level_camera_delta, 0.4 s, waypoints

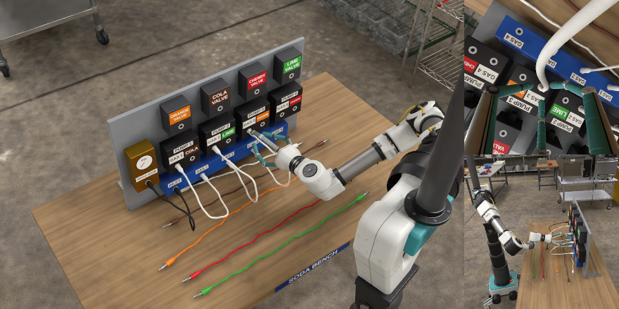R 71 1318 1320, -55 24 80, -83 0 -56, 42, tips 0 -27 200, 24 14 200, -24 14 200. Base. Camera 1492, -1 73 69, 100 1 0

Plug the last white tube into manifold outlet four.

R575470468472513494498t500500499i499500500m500500500 B500500500
